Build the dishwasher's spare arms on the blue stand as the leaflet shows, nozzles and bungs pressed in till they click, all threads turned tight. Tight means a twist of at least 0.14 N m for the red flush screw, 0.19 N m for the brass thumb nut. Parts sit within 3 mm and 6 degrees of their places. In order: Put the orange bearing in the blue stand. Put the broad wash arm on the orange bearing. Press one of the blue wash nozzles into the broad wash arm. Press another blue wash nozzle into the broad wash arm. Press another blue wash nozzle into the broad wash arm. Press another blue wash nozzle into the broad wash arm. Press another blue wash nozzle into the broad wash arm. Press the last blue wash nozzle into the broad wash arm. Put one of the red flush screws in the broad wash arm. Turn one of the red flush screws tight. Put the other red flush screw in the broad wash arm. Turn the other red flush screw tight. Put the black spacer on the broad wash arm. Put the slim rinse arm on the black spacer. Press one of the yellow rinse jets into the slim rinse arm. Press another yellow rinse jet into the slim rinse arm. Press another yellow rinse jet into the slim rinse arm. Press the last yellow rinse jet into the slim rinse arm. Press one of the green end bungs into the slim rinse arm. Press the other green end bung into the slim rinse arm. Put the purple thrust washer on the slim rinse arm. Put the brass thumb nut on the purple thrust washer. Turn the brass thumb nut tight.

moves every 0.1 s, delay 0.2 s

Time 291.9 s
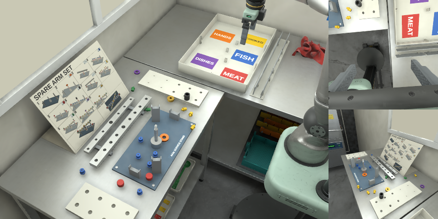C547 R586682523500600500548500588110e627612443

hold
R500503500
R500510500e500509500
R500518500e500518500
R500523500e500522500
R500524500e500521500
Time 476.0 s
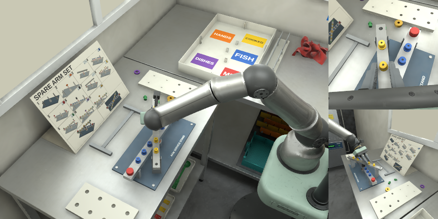C547 R493744469499573569600500502022e569652422

R494482517496500500503
R492486532495500500500
R490488542494500500500
R489496547493500500500
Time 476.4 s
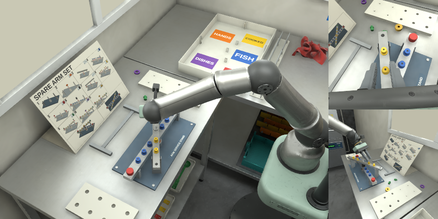C547 R492736472499575567600500502025e572649425

R489505548493500500500
R489518545493500500500
R489530543492500500500
R490539539492500500500
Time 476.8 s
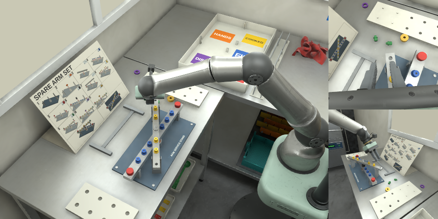C547 R487734491499581559600500502025e569652437

R492543536492500500500
R493543532493500500500
R493539530494500501500
R494531523495500501500e493525527
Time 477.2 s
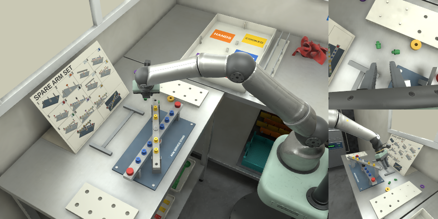C547 R483750509500588548600499501025e561663451

R496522517496500500500e496519521
R498512509
hold
hold
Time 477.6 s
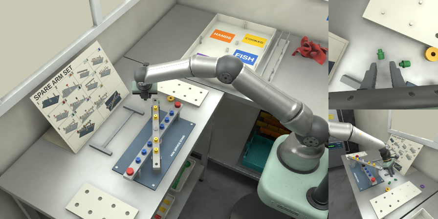C547 R480764520500591541600500501025e557675462

hold
R498510504500495500500
R497519508500492500500
R498519509500494500500
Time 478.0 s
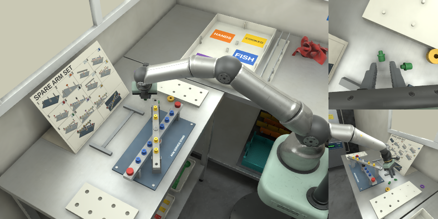C547 R480765520500591541600500501025e557676463

R499512506
R500507503
R500504502
hold
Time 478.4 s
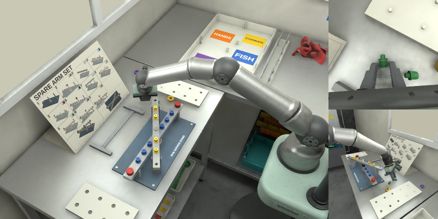C547 R479772523496591541600500510025e556679466

R500500500500500500475
hold
hold
hold
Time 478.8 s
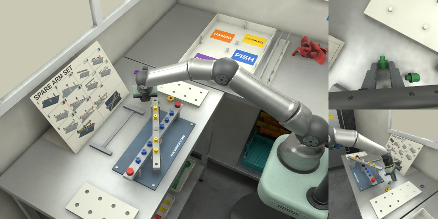C547 R479773524496591541600500509014e556680466

R500498499
R501488495500500501500
R502477490499502503500
R503474489496508511500
R503477490493514520500
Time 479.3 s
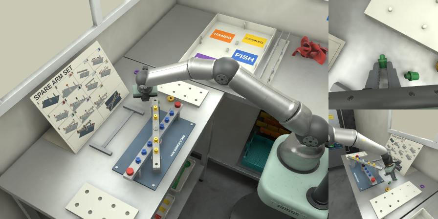C547 R479771523496591541600500510013e556678465

R505477490489518527500
R505476489485521531500
R505476490482522531500
R504476490480521530500
